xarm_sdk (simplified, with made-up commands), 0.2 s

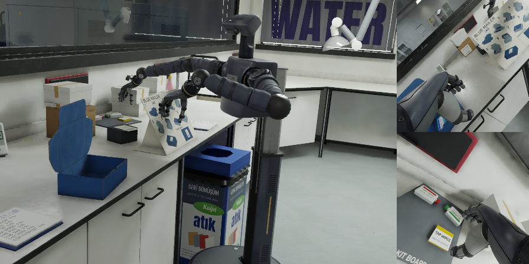R 466 -809 129, 4 -5 -100, 57 -82 6, 77, tips 15 1 125, 21 93 125, 4 93 126, -12 93 121, -27 94 107. L 471 233 252, 10 -15 -98, -56 81 -18, 54, tips 15 -12 124, 21 -81 126, 4 -82 126, -12 -82 122, -28 -84 109. Base. Camera 998 1949 622, -34 -91 -23, -94 34 6
right.set_servo_cartesian([466.4, -809.4, 129.5, 176.3, -0.1, 34.5])
right.set_gripper_position(684)
right.move_thumb(14.7, 0.9, 124.5)
right.move_index(20.9, 93.3, 125.2)
right.move_middle(3.9, 93.0, 125.6)
right.move_ring(-12.1, 93.3, 121.2)
right.move_little(-27.3, 94.2, 107.4)
left.set_servo_cartesian([470.5, 232.9, 251.7, -169.9, -0.1, -145.4])
left.set_gripper_position(481)
left.move_thumb(15.1, -12.1, 124.3)
left.move_index(20.9, -81.2, 125.6)
left.move_middle(3.6, -81.7, 125.6)
left.move_ring(-12.4, -81.6, 121.5)
left.move_little(-27.5, -84.0, 109.1)
base.move(0.0, 0.0, 0.0)

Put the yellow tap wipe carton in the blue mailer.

right.set_servo_cartesian([466.6, -808.2, 129.9, 176.0, 0.0, 34.6])
right.move_thumb(14.7, 0.8, 124.5)
right.move_index(20.9, 92.6, 125.4)
right.move_middle(3.8, 92.4, 125.4)
right.move_ring(-12.1, 92.9, 121.2)
right.move_little(-27.4, 94.1, 107.7)
left.set_servo_cartesian([469.7, 233.6, 252.0, -169.8, -0.1, -145.4])
left.move_thumb(15.2, -11.8, 124.2)
left.move_index(20.9, -80.9, 124.8)
left.move_middle(3.5, -81.7, 125.6)
left.move_ring(-12.4, -81.6, 121.4)
left.move_little(-27.5, -84.2, 109.1)
